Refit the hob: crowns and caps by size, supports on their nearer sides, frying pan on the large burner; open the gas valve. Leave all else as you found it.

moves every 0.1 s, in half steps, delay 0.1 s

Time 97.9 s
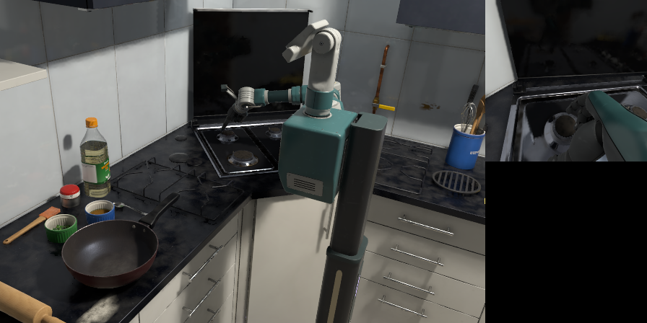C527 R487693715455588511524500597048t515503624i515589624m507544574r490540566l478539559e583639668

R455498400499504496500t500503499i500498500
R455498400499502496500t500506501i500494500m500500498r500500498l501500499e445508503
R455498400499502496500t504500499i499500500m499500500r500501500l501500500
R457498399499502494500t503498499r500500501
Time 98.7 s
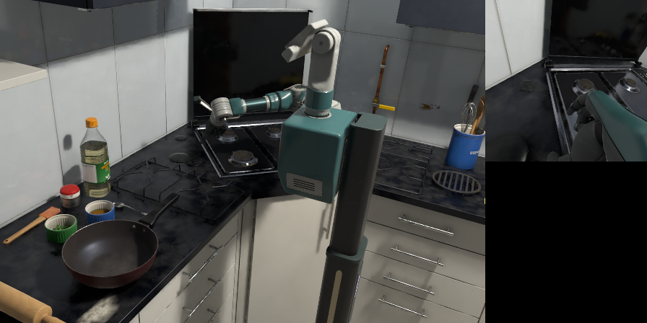C527 R467696673462592511528500596046t517505621i515588623m506544574r490540566l479539560e557646667

R476546442499502496500
R484542461t498500500
R489532474500502498500t499500500
R497518486
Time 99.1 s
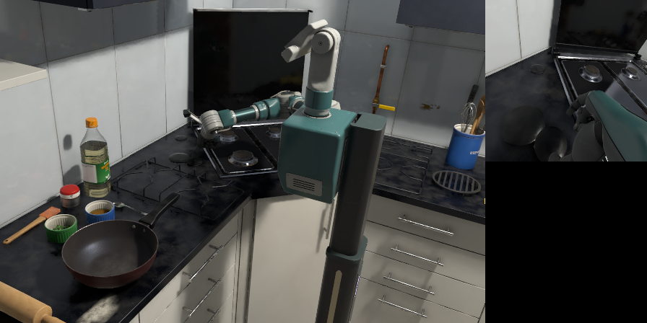C527 R463704664464592511529500596046t515505622i515588623m506544574r490540566l479539560e549651665

hold
hold
hold
R500500498
R498504499
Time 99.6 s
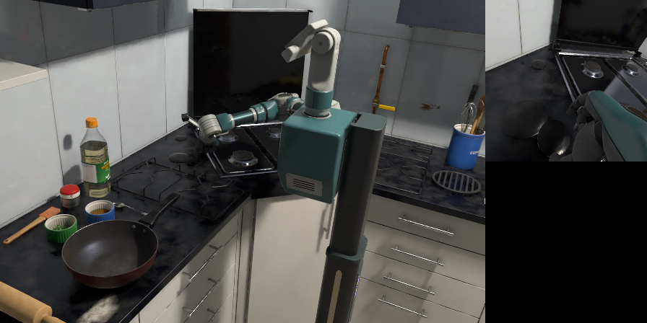C527 R462706663464593511530500595046t515505622i515588623m506544574r490540566l479539560e548651664

R495506497
R495506497
R495506497
R496508499
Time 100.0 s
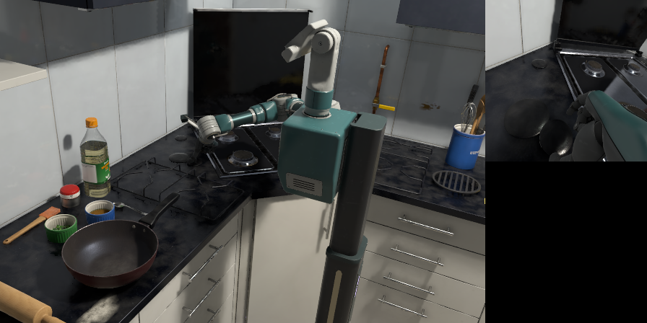C527 R461707663464593511530500596046t515505622i515588623m506544574r490540566l479539560e547652664

R496508499
R495506497
R495506497
R497508497
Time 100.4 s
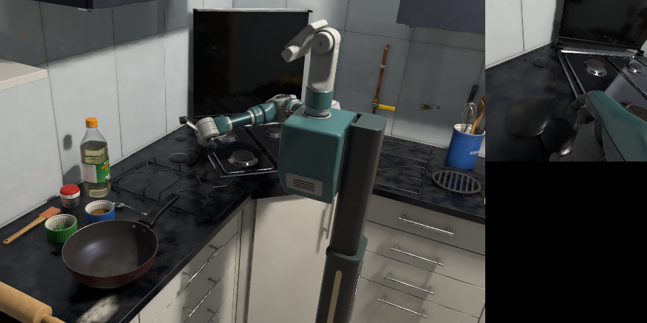C527 R460709663464593511530500596046t515505622i515588623m506544574r490540566l479539560e546653663

R498508499
R498506499
R500506498
R501508496
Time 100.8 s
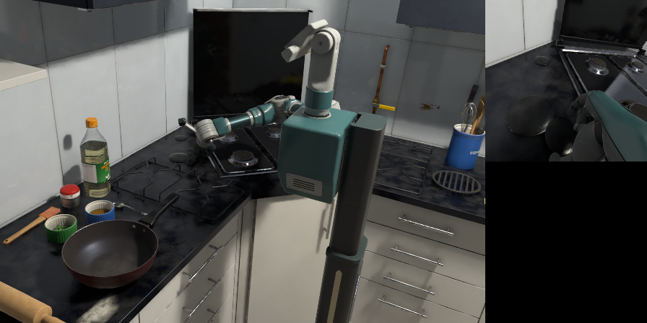C527 R459711664464593511530500596046t515505622i515588623m506544574r490540566l479539560e545654663

R501508496
R501508498
R501508498t503500500
R501498498
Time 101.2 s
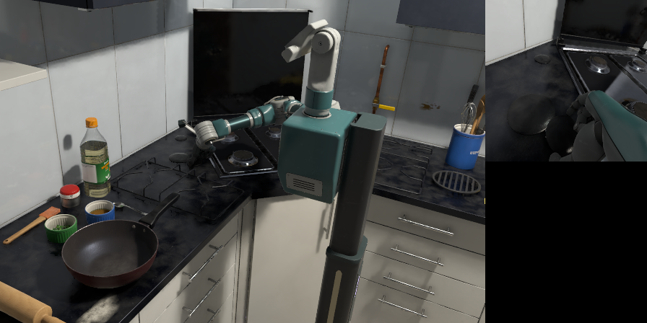C527 R459712663464593511530500596046t515505621i515588623m506544574r490540566l479539560e545654663

hold
Rt497500500
Rt497500500
hold
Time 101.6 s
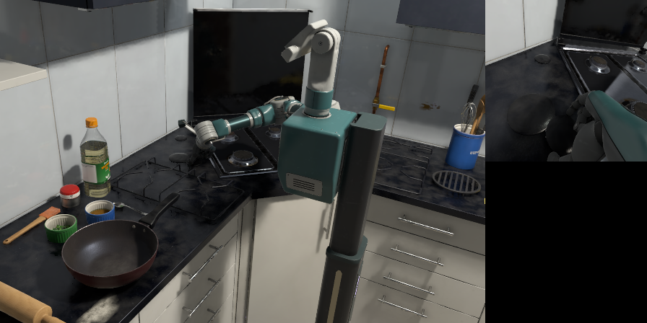C527 R459712664464593511530500596046t516505622i515588623m506544574r490540566l479539560e545654663

Rt502500500
R501502498t499500500
R501506498t499500500
R501510498t499504496i501496493
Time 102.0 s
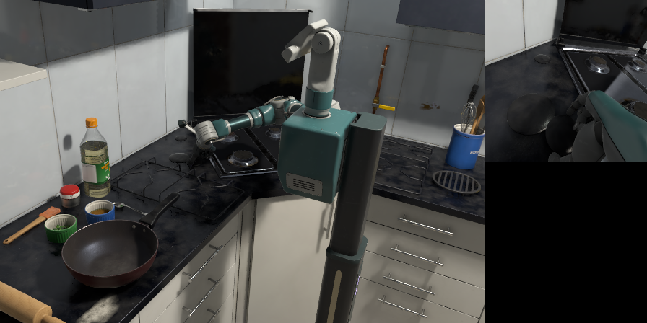C527 R459712663464593511530500596046t516505621i515588623m506544574r490540566l479539560e545654663

R501512498t499506491
R500514500i500496492
R500508500t499505493i500496492
Rt499504502i500494501m500500499r500500499l500500499
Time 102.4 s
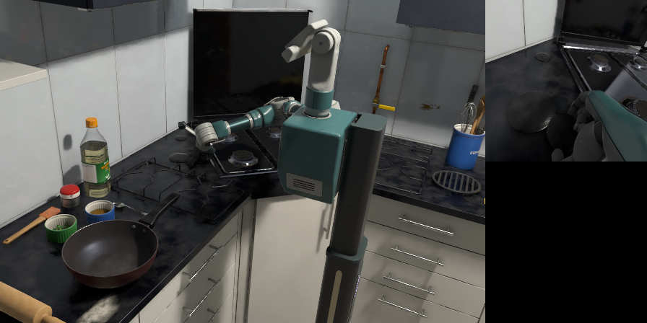C527 R459714663464593511530500595039t516510613i515584613m506544574r490540566l479539560e545655662

Rt500510503i501489502m500500497r500500497l500500497
Rt500513503i501487503
Rt500508501i501491500m500500497r500500497
Rt499503500i500496500m500500497r500500497l501500498
